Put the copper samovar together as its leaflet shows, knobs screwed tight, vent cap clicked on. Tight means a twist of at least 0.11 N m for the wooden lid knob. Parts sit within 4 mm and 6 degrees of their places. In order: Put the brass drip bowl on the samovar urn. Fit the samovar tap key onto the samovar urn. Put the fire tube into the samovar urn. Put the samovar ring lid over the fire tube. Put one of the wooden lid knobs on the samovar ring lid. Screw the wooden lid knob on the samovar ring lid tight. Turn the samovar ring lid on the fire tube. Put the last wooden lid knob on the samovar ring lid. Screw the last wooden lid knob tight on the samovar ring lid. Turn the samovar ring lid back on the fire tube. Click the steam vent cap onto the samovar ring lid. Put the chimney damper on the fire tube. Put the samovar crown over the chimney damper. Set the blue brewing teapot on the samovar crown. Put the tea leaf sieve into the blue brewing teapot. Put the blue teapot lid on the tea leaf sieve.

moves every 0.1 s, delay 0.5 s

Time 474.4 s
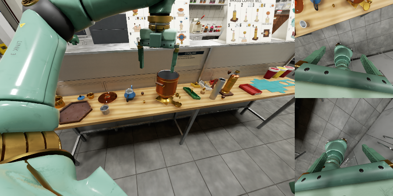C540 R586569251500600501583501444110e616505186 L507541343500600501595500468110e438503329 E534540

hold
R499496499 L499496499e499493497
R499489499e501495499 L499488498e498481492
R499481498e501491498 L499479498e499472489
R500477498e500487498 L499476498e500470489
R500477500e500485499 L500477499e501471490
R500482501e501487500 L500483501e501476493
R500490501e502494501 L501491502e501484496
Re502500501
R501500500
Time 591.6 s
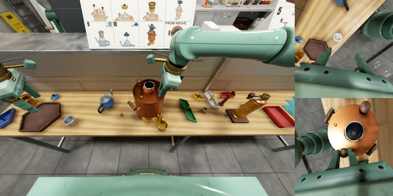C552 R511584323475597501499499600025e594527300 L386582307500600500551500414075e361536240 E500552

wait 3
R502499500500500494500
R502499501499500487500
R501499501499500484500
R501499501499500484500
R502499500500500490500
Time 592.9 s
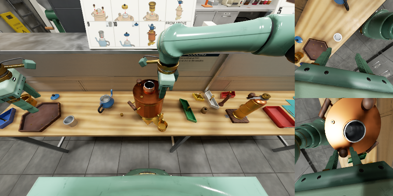C552 R512585323499600500499500600036e582519303 L386582307500600500551500414075e361536240 E500552

hold
R500500498
hold
hold
R500500499
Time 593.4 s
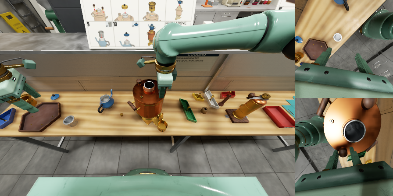C552 R512585324500600500499500600036e581519304 L386582307500600500551500414075e361536240 E500552

hold
hold
R500500499500500500464
hold
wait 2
R500500500500503500500
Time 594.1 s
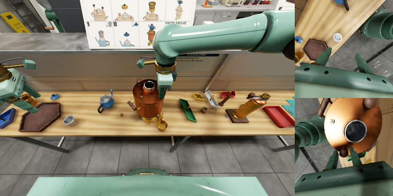C552 R512585323500600500499500600036e581519304 L386582307500600500551500414075e361536240 E500552

R500500500500520500500
R500500500500537500500e494481496
R500500500500545500500
R500500500501547500500
R500500500501547500500
R500499500501546500500
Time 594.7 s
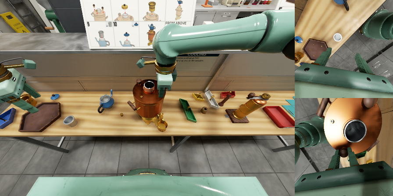C552 R512585323500600500505500600025e581519304 L386582307500600500551500414075e361536240 E500552

R500499500501546500500
R500499500500546500500
R501499500500546500500
R501499500501547499500e493487495
R500499500501547499500e495492497
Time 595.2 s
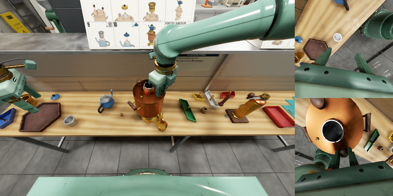C552 R512585323499600500578501563025e578509301 L386583307500600500551500414075e361536240 E500552

R500499500501547500500e497495498
R500499499501547500500e500500500
R500499499501544500500
R500499500501526500500
R500499500500509500500
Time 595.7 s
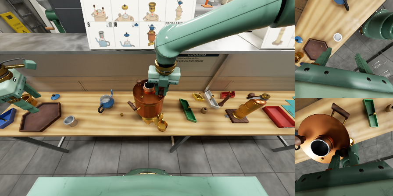C552 R512585323500600500598500480025e574501298 L386583307500600500551500414075e361536240 E500552

hold
hold
hold
R500499499500500500511
hold
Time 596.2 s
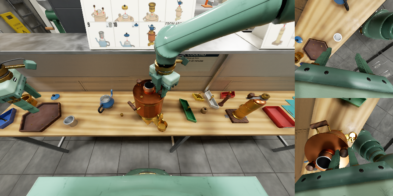C552 R512586323500600500564500423025e572499298 L386583307500600500551500414075e361536240 E500552

hold
hold
R501500500500496500500
R501500500500477500500
R500500499500458500500
R500500499499449500500
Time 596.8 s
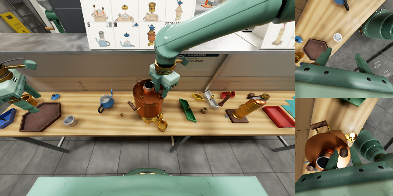C552 R512586323500600500563500422036e572499297 L386583307500600500551500414075e361536240 E500552

R500500500499447500500
R500500500500447500500
R500500499500448500500
R500500499499447500500
R500500499499446499500
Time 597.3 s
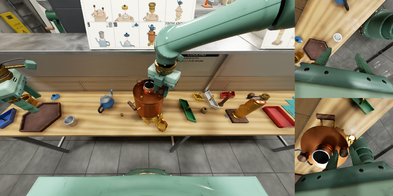C552 R512585323500600500594500465036e576505300 L386583307500600500551500414075e361536240 E500552

R500500500500446500500
R500500500500447500500
R500500499499447500500
R500500499499447500500
R501500500499447500500
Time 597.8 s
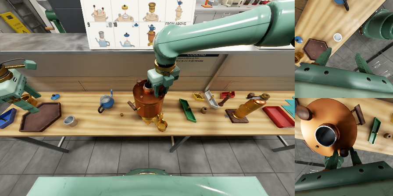C552 R512585323500600500580500560036e580516303 L386583307500600500551500414075e361536240 E500552

R501500500500447500500
R500500499500448500500
R499500499500447499500
R499500499500447499500
R500500499499446500500e500522501
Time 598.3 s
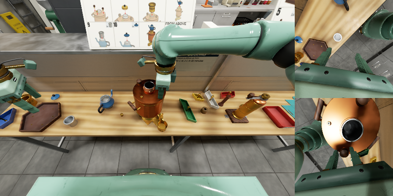C552 R512585323499600499502501600036e582524305 L386583307500600500551500414075e361536240 E500552

R500500500499446500500
R500500500499447500500
R500500499499447500500
R500500499500447500500
R500500499500447500500e496523499
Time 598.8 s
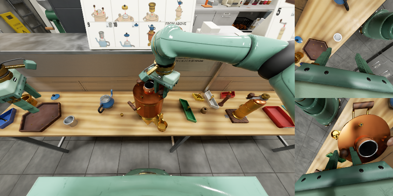C552 R512585323500600500417500556036e582534306 L386583307500600500551500414075e361536240 E500552

R500499500499447500500
R500500500499447500500
R500500500500446500500e497509499
R500500499500447500500e499502500
R500499499499451500500e500499500
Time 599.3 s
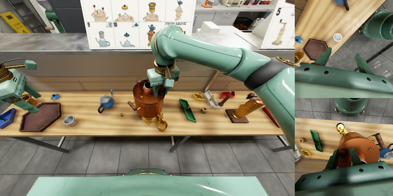C552 R512585323500600500408500460036e581544306 L386583307500600500551500414075e361536240 E500552

R500500499499470500500
R500500500500489500500
hold
hold
R500499499500501500464
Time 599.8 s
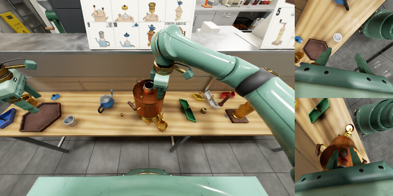C552 R512585323500600500492500400036e579552305 L386583307500600500551500414075e361536240 E500552

hold
hold
hold
R501500500500504500500
R501500500500522500500
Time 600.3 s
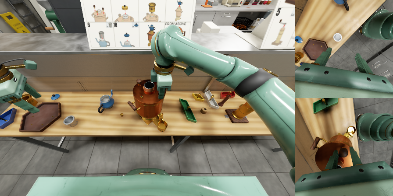C552 R512585323500600500502500400028e579552305 L386583307500600500551500414075e361536240 E500552

R501500500501542500500
R501500499501552500500
R501500499501553500500
R501500499501554499500
R501499499501554499500
R501499499501554499500
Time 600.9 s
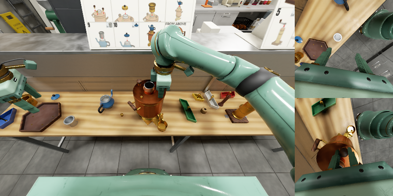C552 R512585324500600500479500402025e580549306 L386583307500600500551500414075e361536240 E500552

R501499499501553500500
R501499499501553500500
R501499499501554499500
R501499499500553499500
R500499499500554500500
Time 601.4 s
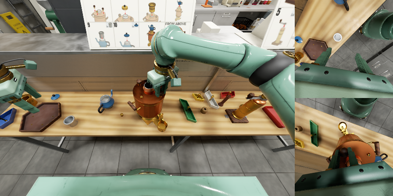C552 R512585323500600500406500465025e582537306 L386583307500600500551500414075e361536240 E500552

R500499499501553500500
R500499500501552499500
R500499500501553499500
R500499500501554500500
R501499500501553500500
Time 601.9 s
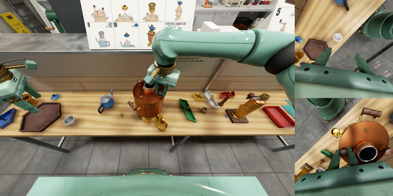C552 R512586323500600500414500552025e582528305 L386583307500600500551500414075e361536240 E500552

R501499500501553500500
R500499500501553500500
R500499500501553500500
R500499500501553500500
R501498500501553500500
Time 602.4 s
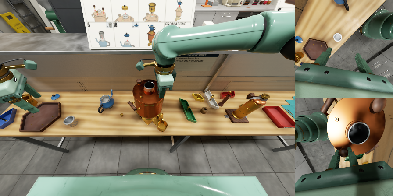C552 R512586323500600499508501600025e580516303 L386583307500600500551500414075e361536240 E500552

R501498500501553500500
R500498500502553500500
R500499500501553500500e493488495
R500499500501554500500e498496498
R501499500501553500500e501501500
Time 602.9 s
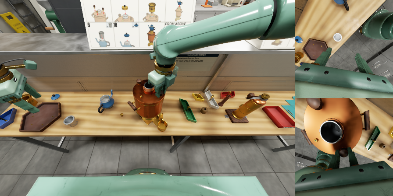C552 R512586323500600499583501556025e577508301 L386583307500600500551500414075e361536240 E500552

R501499500501549500500
R500499500501530500500
R500498499500511499500
hold
hold
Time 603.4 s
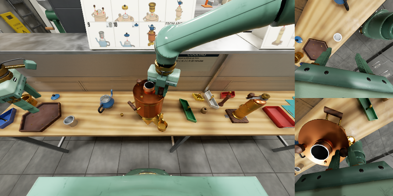C552 R512586323499600500587501451025e573500298 L386583307500600500551500414075e361536240 E500552

R501499500500500500511
hold
hold
R500500499
R500500499500496500500
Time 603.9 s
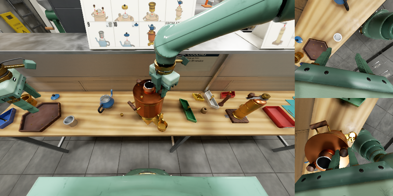C552 R512585323500600500563500422025e571498297 L386582307500600500551500414075e361536240 E500552

R500500499500477500500
R500500499500457500500
R501500500500448500500
R501500500499447500500
R500500499499447500500
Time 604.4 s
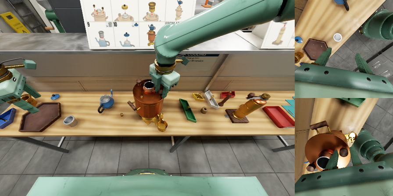C552 R512585323500600500563500423036e571498297 L386582307500600500551500414075e361536240 E500552

R500500500499447500500
R500500500499447500500
R500500500500447500500
R500500499500446500500
R500500499499447500500
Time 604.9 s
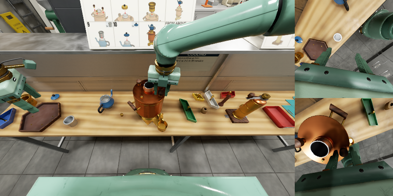C552 R512585323500600500600500494036e577506300 L386582307500600500551500414075e361536240 E500552

R500501499499448500500
R500501499499447500500
R501500499500446500500
R501500500500447500500
R500500500500447500500
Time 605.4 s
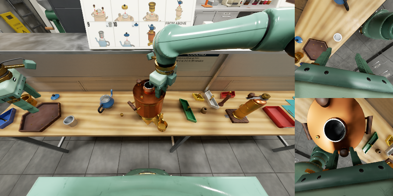C552 R512585323500600500558500581036e581517303 L386582307500600500551500414075e361536240 E500552

R500500500499447499500e500521502
R500500499499446499500
R500500499500446500500
R500500499500447500500
R500500500499448500500
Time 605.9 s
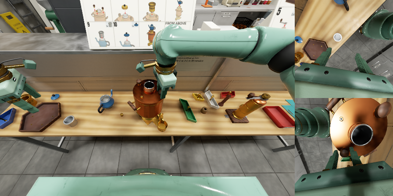C552 R512585323500600500455500589036e583530305 L386582307500600500551500414075e361536240 E500552

R500500499499447500500
R500500499499447500500e496522500
R500500499500447500500
R500500500500447500500
R500500500499447500500
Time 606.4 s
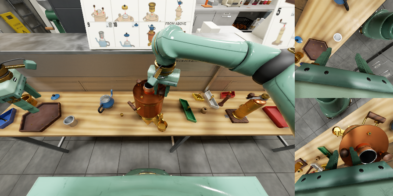C552 R512585323500600500402500519036e582539306 L386583307500600500551500414075e361536240 E500552

R500500499499447500500e496512499
R500500499499447500500e499505499
R500500499500451500500e500498500
R500500500500470500500
R501499500500489500500
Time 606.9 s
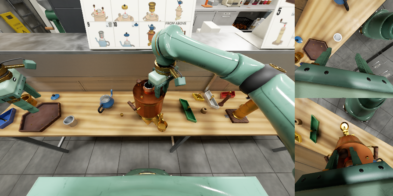C552 R512585323500600500431500428036e580549305 L386582307500600500551500414075e361536240 E500552

hold
hold
R500500499500501500464
hold
hold
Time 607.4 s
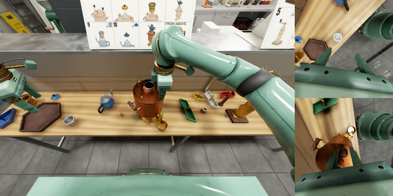C552 R512585323500600500502500400036e580552305 L386583307500600500551500414075e361536240 E500552

hold
R500500499500504500500
R500500499500522500500
R500500499500542500500
R500500499501551500500
R500500499501554500500
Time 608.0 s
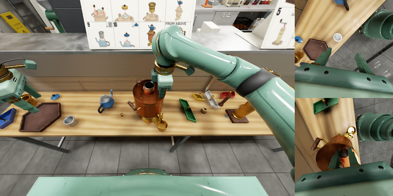C552 R512585323500600501502501400025e580552305 L386583307500600500551500414075e361536240 E500552

R501500500501554500500
R501500500501553499500
R501500500501553499500
R501500500501553499500
R501500500501552499500e501483499
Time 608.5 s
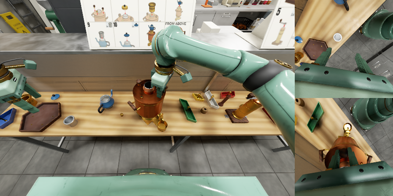C552 R512585323500600500443500418025e581546306 L386583307500600500551500414075e361536240 E500552

R501500500501553499500
R501500500501554499500
R501500500501553499500
R501500500501552499500
R501499500501553500500
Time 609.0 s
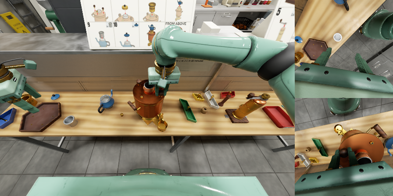C552 R512586323500600499400500504025e583535306 L386583307500600500551500414075e361536240 E500552

R501499500501553500500
R501499499501553500500
R501499499501553500500
R501499499500553499500
R501499499500553499500
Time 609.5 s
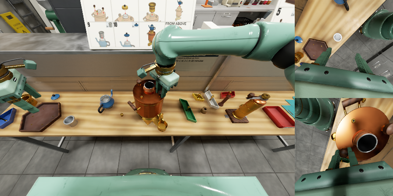C552 R512586323500600500449500586025e582525305 L386583307500600500551500414075e361536240 E500552

R501499499501554500500
R501499499501553500500
R501499499501553499500
R501499499500553499500
R500498499500552500500
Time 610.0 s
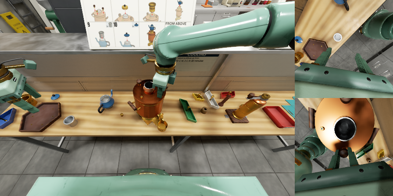C552 R512586323500600499546501589025e580515303 L386583307500600500551500414075e361536240 E500552

R500498499501553500500e491485494
R500498499501553499500e497495498
R500499499501553500500e499498499
R500499499501549500500e497495498
R500499499501531500500
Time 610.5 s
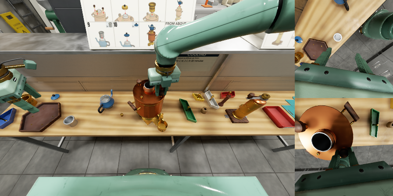C552 R512586323499600500600501509025e575504300 L386583307500600500551500414075e361536240 E500552

R500499500500511500500
hold
hold
R500499499500500500511
hold
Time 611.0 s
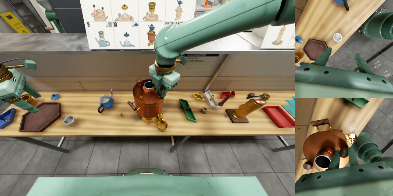C552 R512586323500600500566500425025e573500298 L386583307500600500551500414075e361536240 E500552

R500499499
hold
R500499500500496500500
R500500500500477500500
R500500499500458500500
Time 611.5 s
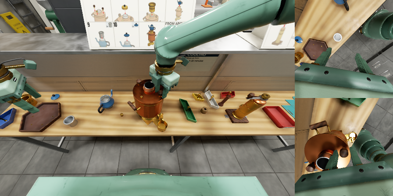C552 R512586323500600500563500422036e572499298 L386583307500600500551500414075e361536240 E500552

R501500499500449500500
R500500499499446500500
R500500500499447500500
R500500500499447500500
R501500500500446500500
R500501499500447500500
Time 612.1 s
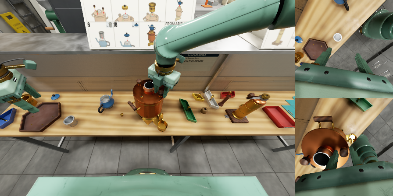C552 R512586323500600500584500446036e575503299 L386583307500600500551500414075e361536240 E500552

R500500499500447500500
R500500499499447499500
R500500499499447499500
R500500500499447500500
R500500500500447500500
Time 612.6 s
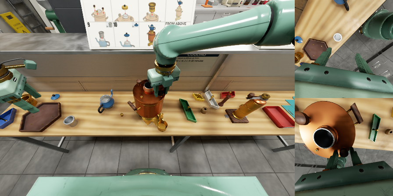C552 R512586323499600500585501552036e581516303 L386583307500600500551500414075e361536240 E500552

R500500499500446500500
R500500499499446500500
R500500500499447500500
R500500500500447500500
R500500499500448500500
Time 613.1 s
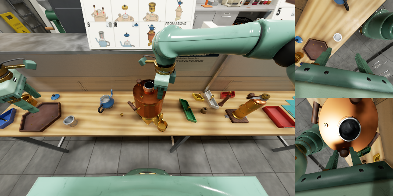C552 R512586323500600499513501599036e582524305 L386583307500600500551500414075e361536240 E500552

R500500499499447500500e498521501
R500500499499446500500
R500500500500447500500
R500499500500447500500
R500499499499447500500e495521499
